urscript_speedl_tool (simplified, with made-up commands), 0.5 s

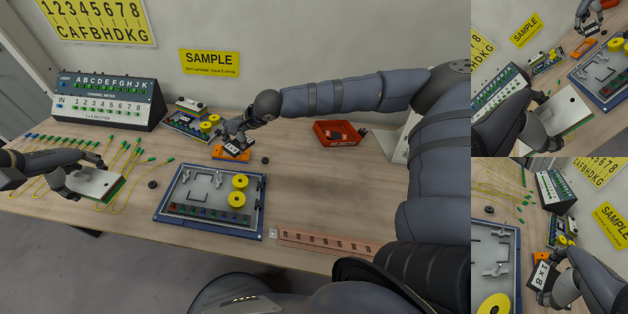R -3 407 422, 0 100 0, -70 0 72, 55, tips 15 10 124, 24 80 125, 7 81 125, -10 43 56, -22 42 51. L -374 358 234, 0 100 0, -26 0 -97, 65, tips 15 -6 125, 24 -86 126, 6 -86 126, -10 -43 56, -22 -42 51. Base. Head -15 48. Camera 1332, 0 74 67, 100 0 0

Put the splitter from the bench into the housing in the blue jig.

right: speedl(in_tool([0.232, 0.015, 0.002, 0.00, 0.00, -0.68]), a=5)
right: rq_move(148)
right: set_thumb([0.000, 0.000, 0.000])
right: set_index([0.000, 0.000, 0.000])
right: set_middle([0.000, 0.000, 0.000])
right: set_ring([0.000, 0.000, 0.000])
right: set_little([0.000, 0.000, 0.000])
left: speedl(in_tool([0.000, 0.000, 0.000, 0.00, 0.00, 0.00]), a=5)
left: rq_move(122)
left: set_thumb([0.000, 0.000, 0.000])
left: set_index([0.000, 0.000, 0.000])
left: set_middle([0.000, 0.000, 0.000])
left: set_ring([0.000, 0.000, 0.000])
left: set_little([0.000, 0.000, 0.000])
set_base([0.000, 0.000, 0.000])
set_head([0.00, 0.00])
